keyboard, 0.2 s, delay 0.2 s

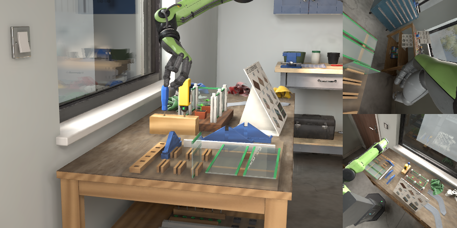R 0 179 1384, -35 87 -35, 72 1 -69, 15, tips 15 32 124, 24 62 125, 7 62 125, -10 40 66. Base. Camera 451, 0 19 98, 100 0 0

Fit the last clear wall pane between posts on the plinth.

> d20 r2 s8 q7
